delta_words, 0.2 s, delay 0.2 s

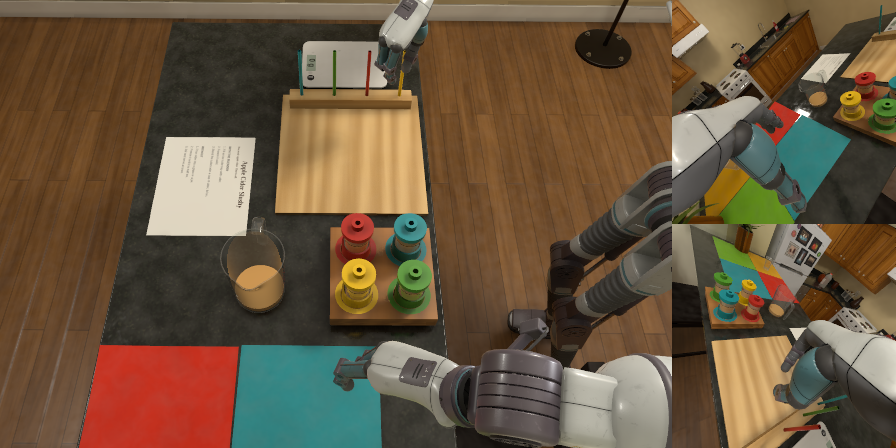R 140 908 969, 0 100 -2, -71 -1 -70, 13, tips 21 34 153, 23 81 155, 9 54 92. L 94 828 253, 0 100 1, 90 0 -43, 119, tips 21 14 152, 30 -130 154, 6 -130 154. Base. Camera 1125, 1 84 54, 100 -1 0

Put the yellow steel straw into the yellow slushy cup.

R right 20 up 6 away 94 tipaway 1 close 1t500500500i500500500m500500501 L down 1 tipaway 0 B500500500
